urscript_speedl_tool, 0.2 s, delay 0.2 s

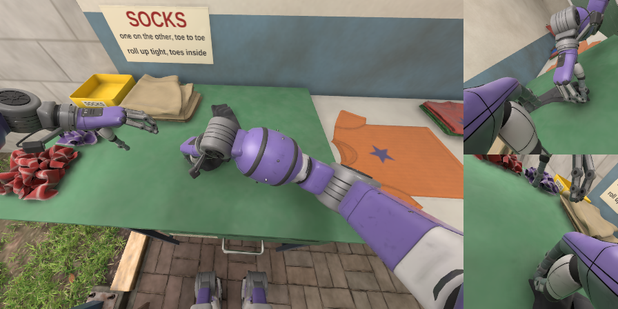R -117 441 266, -1 100 -1, -78 0 63, 0, tips 16 48 120, 20 56 124, 5 57 124, -12 54 122. L -278 354 307, 34 93 14, -86 37 -35, 92, tips 15 7 124, 21 -100 126, 4 -100 125, -13 -101 122. Base. Head 0 55. Camera 1277, 0 82 57, 100 0 0

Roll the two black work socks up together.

speedl(in_tool([-0.022, -0.001, -0.050, -0.01, 0.19, 0.00]), a=5) # right
rq_move(254) # right
set_thumb([0.000, 0.000, 0.000]) # right
set_index([0.000, 0.000, 0.000]) # right
set_middle([0.000, 0.000, 0.000]) # right
set_ring([0.000, 0.000, 0.000]) # right
speedl(in_tool([0.000, 0.000, 0.000, 0.00, 0.00, 0.00]), a=5) # left
rq_move(11) # left
set_thumb([0.000, 0.000, 0.000]) # left
set_index([0.000, 0.000, 0.000]) # left
set_middle([0.000, 0.000, 0.000]) # left
set_ring([0.000, 0.000, 0.000]) # left
set_base([0.000, 0.000, 0.00])
set_head([0.00, 0.00])
